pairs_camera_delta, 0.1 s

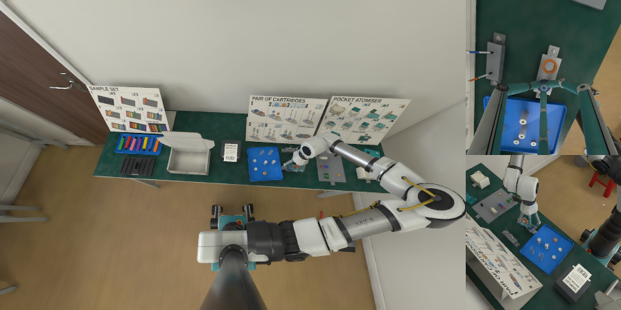R 350 70 946, 1 36 93, -32 88 -34, 14, tips 0 -12 199, 12 7 198, -13 7 199. Base. Camera 941, -1 -36 -93

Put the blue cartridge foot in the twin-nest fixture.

position x=+0 y=+0 z=+0 grip=-1 thumb thumb_x=+0 thumb_y=-1 thumb_z=+0 index index_x=+1 index_y=+0 index_z=+1 middle middle_x=+0 middle_y=+1 middle_z=+0 | base forward=+0 left=+0 turn_left=+0.0
